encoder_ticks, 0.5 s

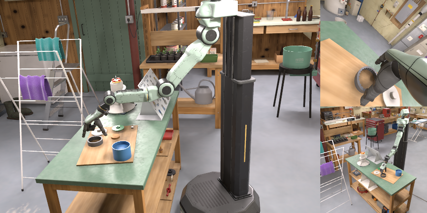R joints 7 37 56 -7 -57 12, 817 -87 70, 0 0 -100, 96 -29 0, 82, tips 20 -13 147, 20 125 149, 8 52 90, -13 48 80. Torso joints 704. Base. Camera 888 1737 982, -25 -89 -39, -95 30 -7
2122,2471,2687,1965,1397,2185,82,20,-13,147,20,125,149,8,52,90,-13,48,80,704,0,0,2048

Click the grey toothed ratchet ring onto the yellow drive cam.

2123,2469,2681,1966,1408,2185,82,20,-13,148,21,125,149,7,53,97,-13,49,79,704,0,0,2048
